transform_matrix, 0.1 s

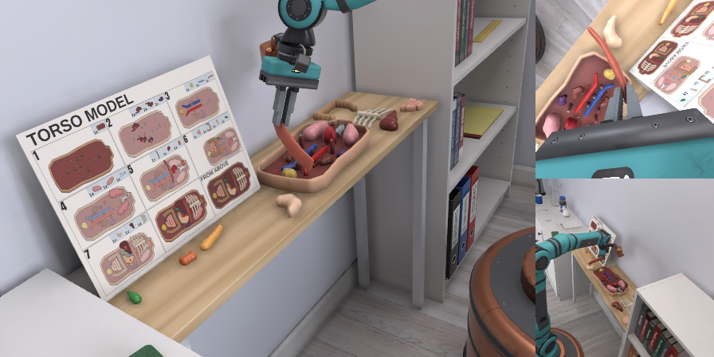R 695 92 904, 26 18 -95, 75 57 32, 9. Camera 411 1032 1292, 29 -83 -47, -96 -26 -13
matrix: -0.600 0.755 0.264 0.695 0.800 0.574 0.177 0.092 -0.018 0.318 -0.948 0.904; gripper: 0.009

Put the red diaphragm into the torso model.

matrix: -0.834 0.478 0.276 0.683 0.525 0.841 0.129 0.077 -0.171 0.253 -0.952 0.905; gripper: 0.008
